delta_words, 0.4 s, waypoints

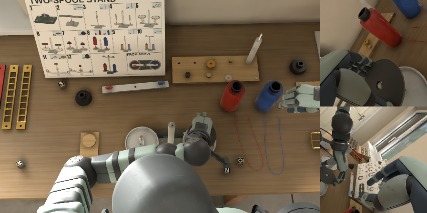R 306 863 312, -42 90 7, -89 -43 17, 7, tips 13 25 104, 13 53 106, 6 36 62, -9 33 55. L 116 1053 300, 0 100 2, -24 2 -97, 81, tips 12 12 103, 17 -82 105, 3 -81 106, -10 -78 102. Base. Camera 1935, -1 94 35, 100 1 0

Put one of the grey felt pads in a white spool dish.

R right 0 open 1i500500500m500501499r500500500 L down 5 close 14t500489503i500504501m500506500r500501500 B500500500
